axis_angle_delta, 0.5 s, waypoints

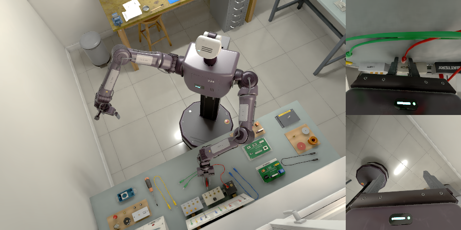R 403 -592 211, 0 0 -100, 0 -100 0, 110. L 607 165 16, 64 31 -70, -43 90 0, 26. Base. Camera 831 162 1729, -34 -21 -92, -33 94 -9

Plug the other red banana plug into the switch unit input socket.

right position: 0.0 0.0 0.0; rotation: -0.91 -0.39 0.10 0.1
left position: 0.0 0.0 0.0; rotation: 0.16 0.99 0.02 0.1; gripper: 0.0
base: 0.0 0.0 0.0
